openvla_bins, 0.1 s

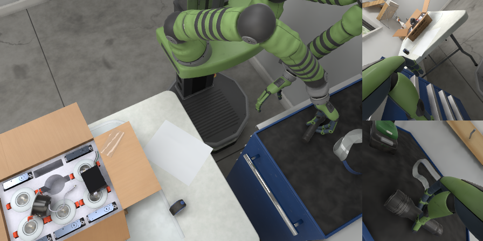R 554 25 1170, -7 57 82, 78 54 -32, 28, tips 15 11 147, 22 53 145, 6 54 145. L 425 -83 1366, 1 65 76, 85 -40 33, 118, tips 15 27 141, 23 -110 144, 6 -110 144. Camera 2061, 0 -42 -91

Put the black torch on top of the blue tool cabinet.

128 128 128 128 128 128 32 128 121 128 129 134 130 128 132 130 128 128 128 128 128 128 255 128 128 128 128 128 128 128 128 128
